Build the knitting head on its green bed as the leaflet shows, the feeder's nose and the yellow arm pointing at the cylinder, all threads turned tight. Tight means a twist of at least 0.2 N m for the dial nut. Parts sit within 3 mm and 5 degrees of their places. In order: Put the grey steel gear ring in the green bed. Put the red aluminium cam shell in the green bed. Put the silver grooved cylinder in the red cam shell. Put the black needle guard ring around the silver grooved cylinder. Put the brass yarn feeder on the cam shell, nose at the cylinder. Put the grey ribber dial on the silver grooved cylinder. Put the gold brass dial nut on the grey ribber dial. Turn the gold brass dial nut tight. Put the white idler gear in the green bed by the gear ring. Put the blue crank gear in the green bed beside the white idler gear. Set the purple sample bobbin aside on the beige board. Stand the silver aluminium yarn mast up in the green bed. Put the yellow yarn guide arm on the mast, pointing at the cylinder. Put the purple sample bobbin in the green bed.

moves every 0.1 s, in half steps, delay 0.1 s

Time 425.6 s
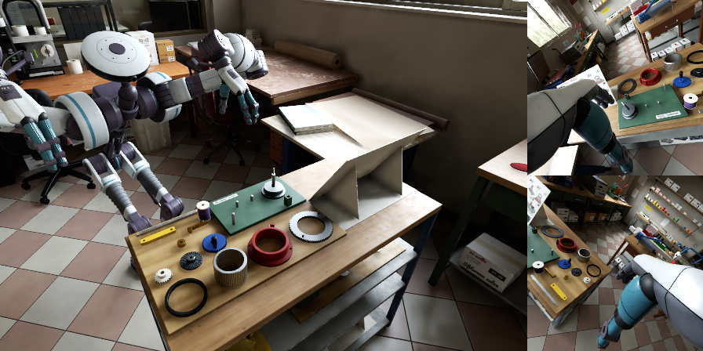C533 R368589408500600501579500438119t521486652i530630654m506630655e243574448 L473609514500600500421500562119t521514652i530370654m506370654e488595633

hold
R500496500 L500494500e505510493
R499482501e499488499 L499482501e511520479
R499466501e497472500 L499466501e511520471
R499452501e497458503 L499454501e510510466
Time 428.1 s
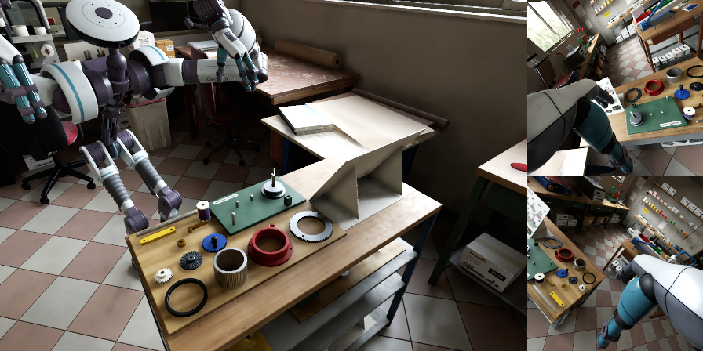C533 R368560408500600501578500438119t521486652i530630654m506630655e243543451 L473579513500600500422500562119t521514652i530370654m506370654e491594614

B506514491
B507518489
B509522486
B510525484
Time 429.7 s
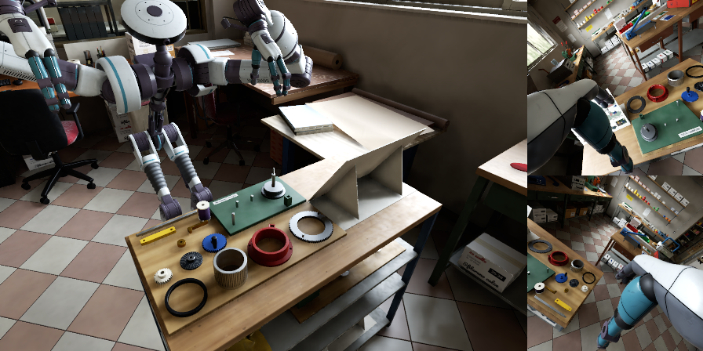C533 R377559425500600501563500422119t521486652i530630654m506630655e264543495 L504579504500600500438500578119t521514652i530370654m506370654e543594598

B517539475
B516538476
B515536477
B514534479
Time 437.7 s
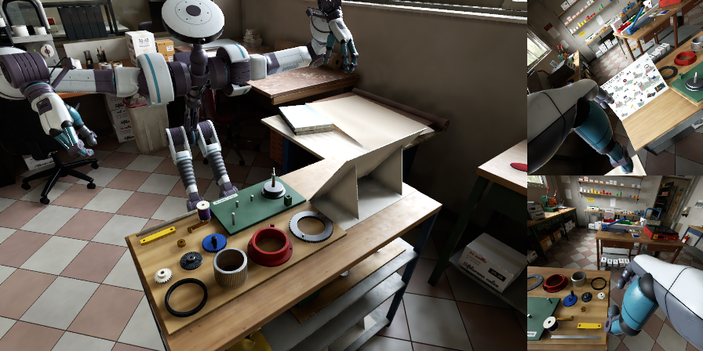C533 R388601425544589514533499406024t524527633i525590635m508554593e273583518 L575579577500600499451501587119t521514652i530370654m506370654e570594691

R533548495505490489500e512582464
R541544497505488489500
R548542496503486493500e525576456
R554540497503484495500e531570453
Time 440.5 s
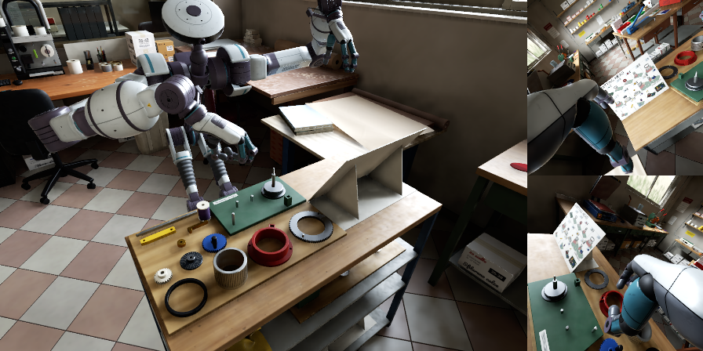C533 R480616443507599510596496471024t524527633i525590635m508554593e343598462 L575579577500600500451500587119t521514652i530370654m506370654e570594691

R529492513489490506500e532472493
R526494514491492505500e527474495
R521496512493494506500e524478496
R518492508494494504500e521480497
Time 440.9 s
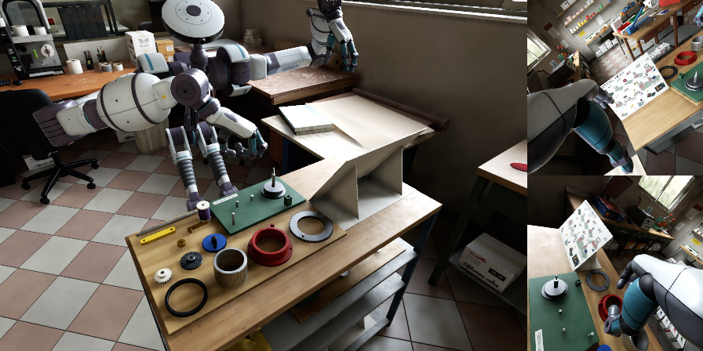C533 R485615445503600504597498477024t524527633i525590635m508554593e349593461 L575579577500600499451500587119t521514652i530370654m506370654e570594691

R514496509494494504500e514486498
R511494505495496502500e512486499
R508498506497498503500
R505500503497498501500
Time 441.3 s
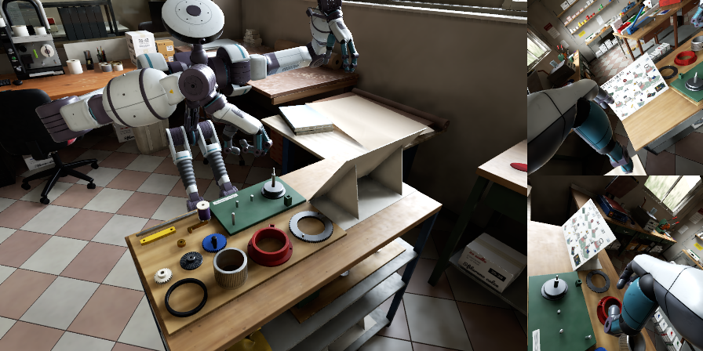C533 R487614446500600501598500480024t524527633i525590635m508554593e352590460 L575579577500600499451500587119t521514652i530370654m506370654e570594691

hold
hold
R500498500
hold
hold
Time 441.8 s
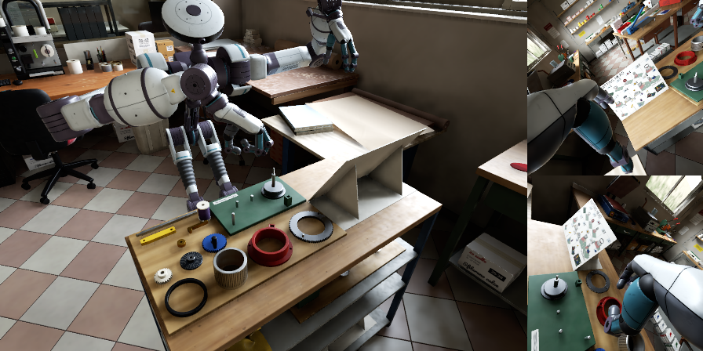C533 R488614447500600500598500481024t524527633i525590635m508554593e352590460 L575579577500600499451500587119t521514652i530370654m506370654e570594691

hold
R512520497500498500500
R527540495500496500500
R544566491500494500500
R555578490499492497500e541532492
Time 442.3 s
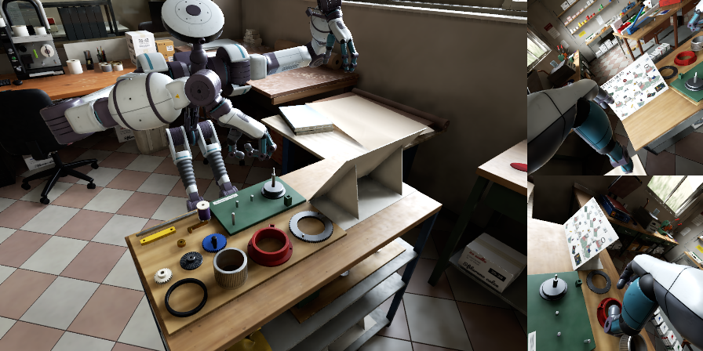C533 R492621446500600500599500483024t524527633i525590635m508554593e356594459 L575579577500600499451500587119t521514652i530370654m506370654e570594691

R560588490499492497500e543536493
R558586489499492497500e545540494
R558586489499492497500e548546496
R560586490498492495500e547546498
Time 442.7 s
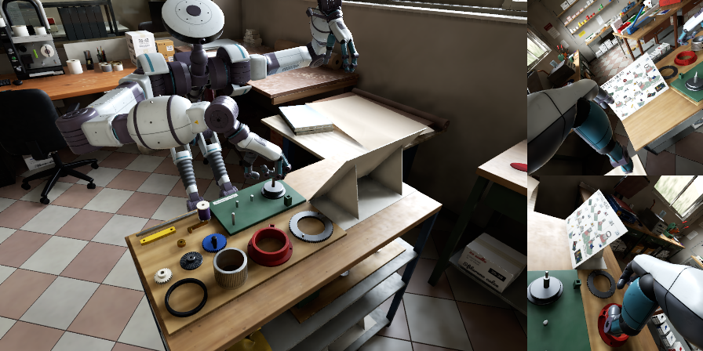C533 R504639443501600500599499489024t524527633i525590635m508554593e366602458 L575579577500600500451500587119t521514652i530370654m506370654e570594691

R560586488498492495500e551544499
R558588489499492497500e555546501
R558586489499490497500e556546504
R558584489499492497500e552546506
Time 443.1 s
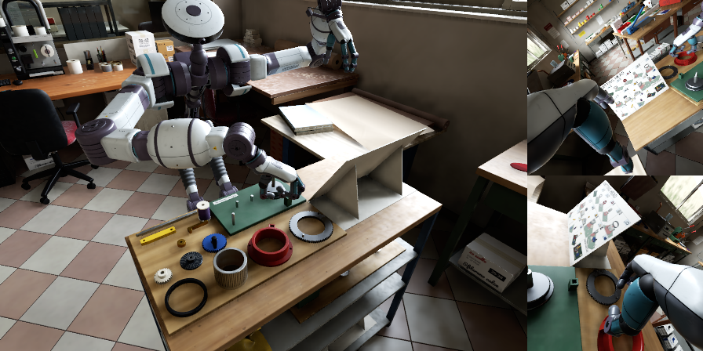C533 R517656441503600500600497495024t524527633i525590635m508554593e377611458 L575579577500600500451500587119t521514652i530370654m506370654e570594691

R548570491499494497500e548540507
R536554494499496497500e532530506 L500500500
R520528496
hold
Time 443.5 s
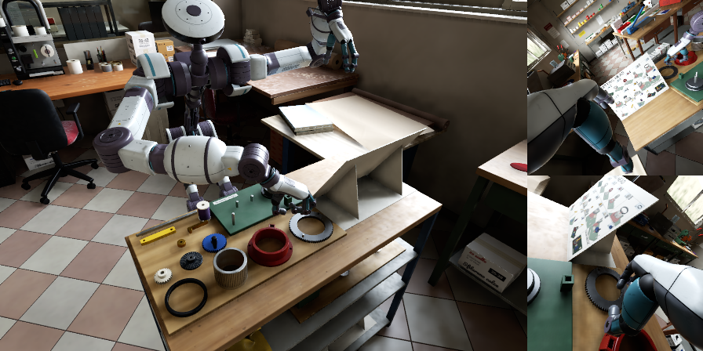C533 R525668440504600501600496499024t524527633i525590635m508554593e385617459 L575579577500600500451500587119t521514652i530370654m506370654e570594691

R500498500
R499500502498498499500
hold
R500502500500500500500
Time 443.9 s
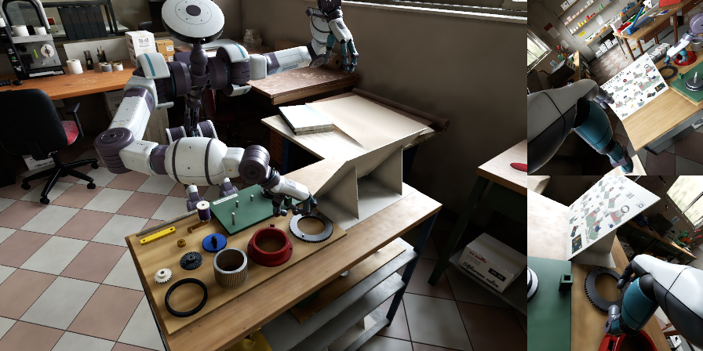C533 R525668440505600500600495500024t524527633i525590635m508554593e385617459 L575579577500600499451500587119t521514652i530370654m506370654e570594691

R500500500
hold
R500502500
R499516502
R499532506
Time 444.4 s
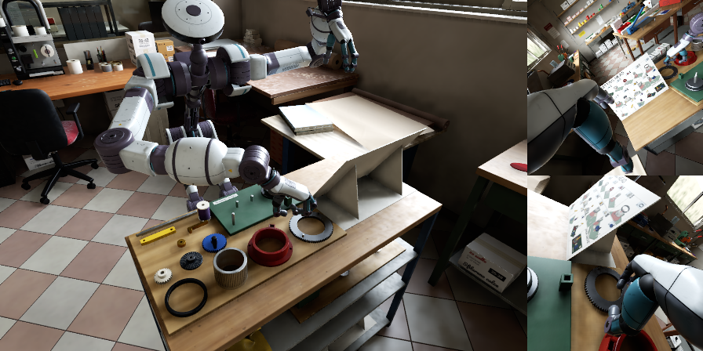C533 R525669440505600500600495499024t524527633i525590635m508554593e385618459 L575579577500600499451500587119t521514652i530370654m506370654e570594691

R499548506
R500552504
R501546503
R501534503e501514503
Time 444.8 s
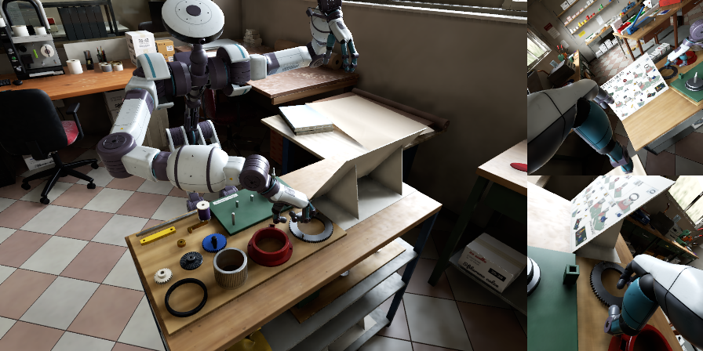C533 R525678441505600500600495499024t524527633i525590635m508554593e385623460 L575579577500600499451500587119t521514652i530370654m506370654e570594691

R502518501e499504502
Re500498500
R500498500
hold
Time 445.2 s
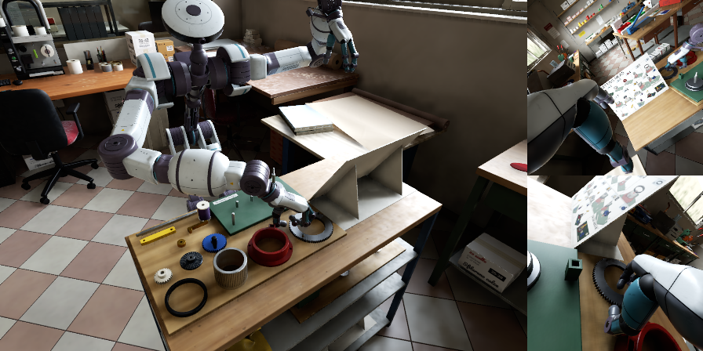C533 R525681441505600500600495499024t524527633i525590635m508554593e385623460 L575579577500600499451500587119t521514652i530370654m506370654e570594691

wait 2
R500502500
R500506500
R500508500
R500510500
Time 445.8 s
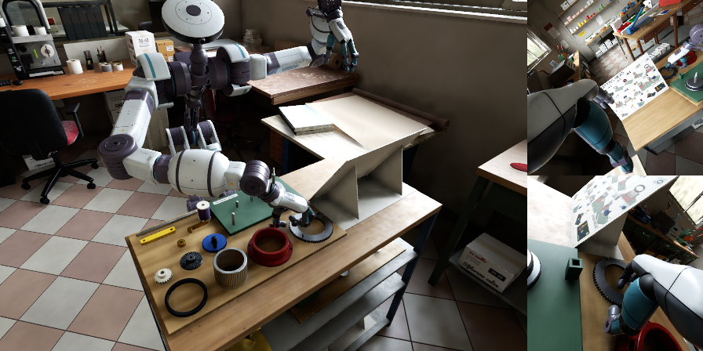C533 R525682441505600500600495499024t524527633i525590635m508554593e385624461 L575579577500600499451500587119t521514652i530370654m506370654e570594691

R500510500
R500510500
R500508500
R500500500
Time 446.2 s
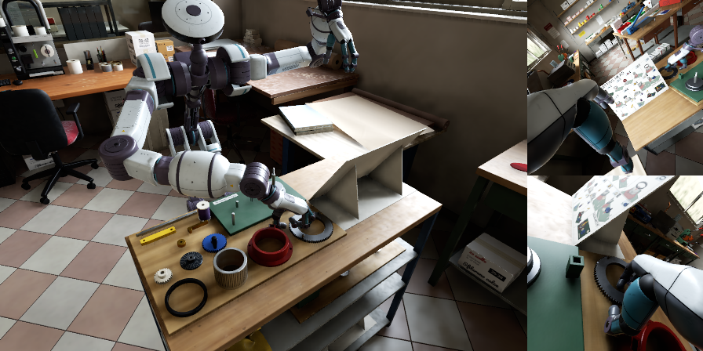C533 R525683441505600500600495499024t524527633i525590635m508554593e385625461 L575579577500600499451500587119t521514652i530370654m506370654e570594691

Rt500499501
hold
hold
hold
hold
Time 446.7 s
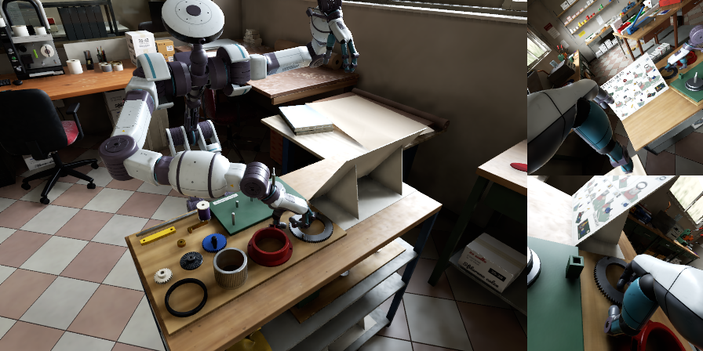C533 R525683441505600500600495499025t524527633i525590635m508554593e385625461 L575579577500600499451500587119t521514652i530370654m506370654e570594691

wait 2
R498502499
hold
R500502500t500501500i500499500
Rt500505500i500495500
hold
Ri500495500
R500502500t500502500i501495500
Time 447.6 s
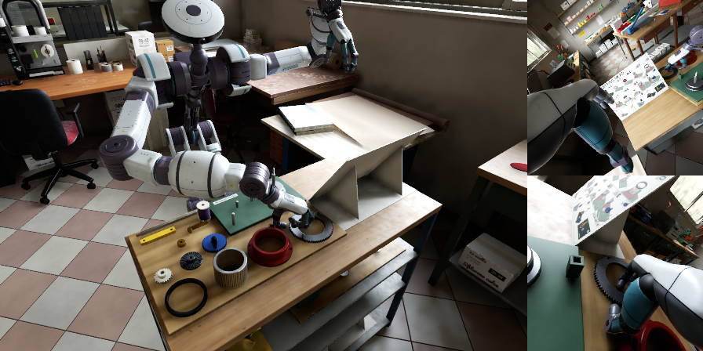C533 R524683441505600500600495499018t524531633i525585635m508554593e385625461 L575579577500600499451500587119t521514652i530370654m506370654e570594691

Ri501495500
Rt500502500i501495500
Rt500503500i500501500
R500502500t500504500
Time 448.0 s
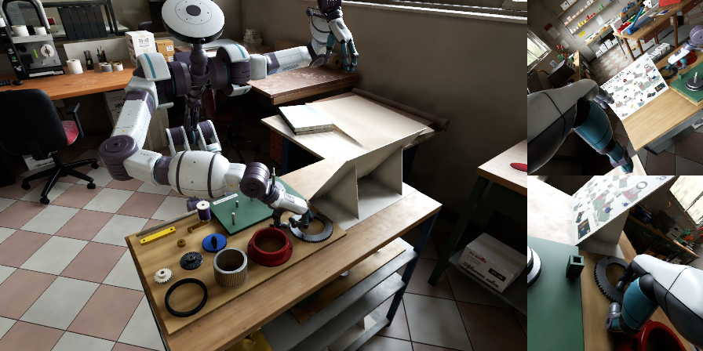C533 R525683441505600500600495499014t524533633i526581635m508554593e385625461 L575579577500600499451500587119t521514652i530370654m506370654e570594691

Rt500504500
hold
Rt500503500
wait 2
R500502500t500501500
hold
Rt500501500
Rt500501500
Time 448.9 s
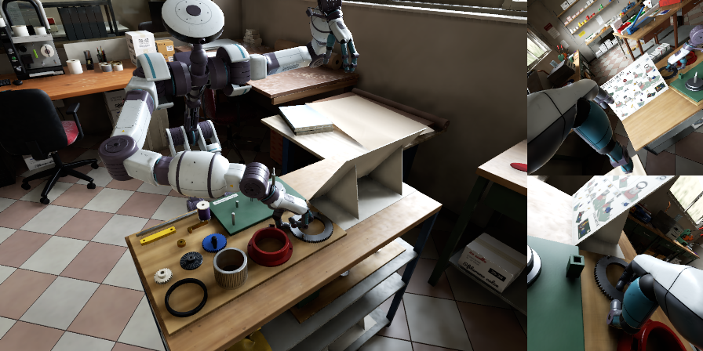C533 R524683441505600500600495499009t524539633i526583635m508554593e385625461 L575579577500600499451500587119t521514652i530370654m506370654e570594691

Rt500497500
Rt500502498i500494498m500500498
R500504500t501508496i502489496m500499496
Rt502514495i503485494
Rm500500496
R500502500t501513495m500500496
